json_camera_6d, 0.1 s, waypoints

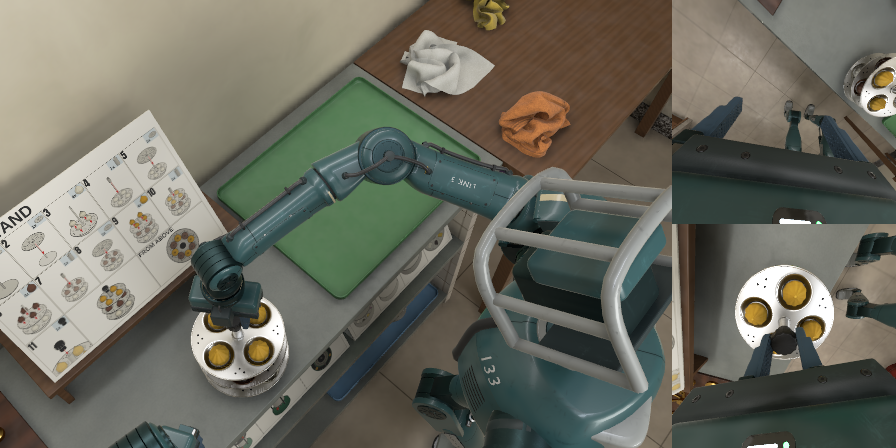R -181 170 1180, -1 52 86, 99 11 -6, 33. L -219 371 932, 1 52 86, 28 -82 49, 110. Base. Camera 1292, -1 -52 -86
{"right": {"position": [-0.181, 0.170, 1.180], "rotation": [0.126, -0.848, 0.514, 0.992, 0.113, -0.056], "gripper": 0.033}, "left": {"position": [-0.219, 0.371, 0.932], "rotation": [-0.959, -0.241, 0.151, 0.284, -0.822, 0.494], "gripper": 0.110}, "base": [0.000, 0.000, 0.000]}

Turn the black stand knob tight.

{"right": {"position": [-0.181, 0.172, 1.182], "rotation": [0.408, -0.779, 0.476, 0.913, 0.351, -0.209], "gripper": 0.029}, "left": {"position": [-0.219, 0.370, 0.933], "rotation": [-0.959, -0.241, 0.151, 0.284, -0.822, 0.493], "gripper": 0.110}, "base": [-0.001, 0.000, 0.000]}
